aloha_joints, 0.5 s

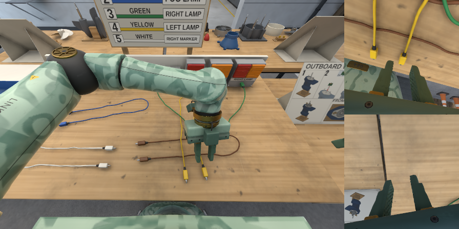R joints 96 112 -74 131 130 -105 41, 323 -469 125, 14 3 -99, -20 98 0, 30. L joints 103 -2 -97 95 146 -92 -54, 305 -98 59, -49 -6 -87, 12 -99 0, 29. Torso joints 224. Base. Head 0 53. Camera 191 0 428, 60 0 -80, 0 -100 0
[1.802, -0.037, -1.701, 1.657, 2.548, -1.598, -0.944, 0.26, 1.678, 1.954, -1.292, 2.280, 2.270, -1.840, 0.717, 0.27, 0.224, 0.000, 0.000, 0.000, -0.001, 0.931]

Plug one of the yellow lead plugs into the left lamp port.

[1.725, -0.071, -1.746, 1.695, 2.421, -1.510, -0.914, 0.26, 1.678, 1.954, -1.292, 2.280, 2.270, -1.840, 0.717, 0.27, 0.224, 0.000, 0.000, 0.000, -0.002, 0.931]
